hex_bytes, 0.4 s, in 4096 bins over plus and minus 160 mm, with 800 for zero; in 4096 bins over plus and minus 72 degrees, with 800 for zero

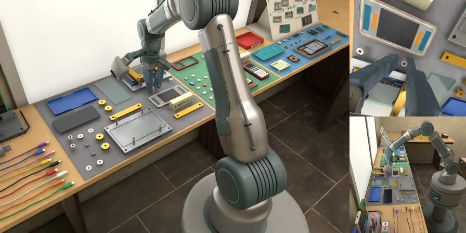R -48 737 944, 0 100 0, -74 0 -67, 23. Base. Camera 760, 4 68 73, 100 -6 0

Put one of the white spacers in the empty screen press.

8037F184E800800800BE8800800800
